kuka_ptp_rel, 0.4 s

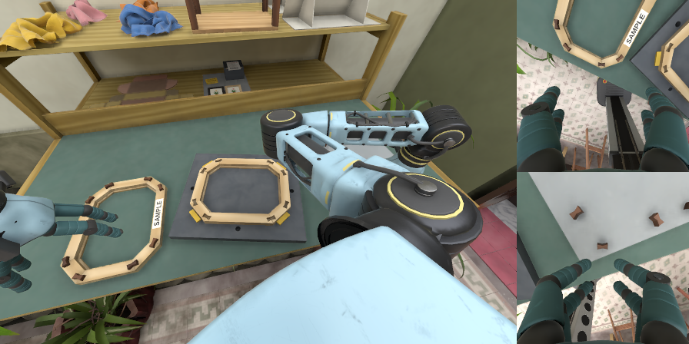R joints 76 6 92 137 -80 -100 -5, 115 -501 986, 0 0 -100, -73 -68 0, 29, tips 19 -23 131, 19 23 131, -19 23 131, -19 -23 131. L joints 104 49 -86 120 -74 98 -18, 384 146 1107, 0 0 -100, 0 -100 0, 112, tips 19 66 131, 19 -66 131, -19 -66 131, -19 66 131. Torso joints 739. Base. Head -39 52. Camera 112 -48 1432, 48 -39 -79, -62 -78 0

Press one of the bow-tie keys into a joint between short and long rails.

R: PTP_REL {A1 -2.43, A2 -1.61, A3 11.52, A4 -2.35, A5 10.12, A6 6.82, A7 1.88}
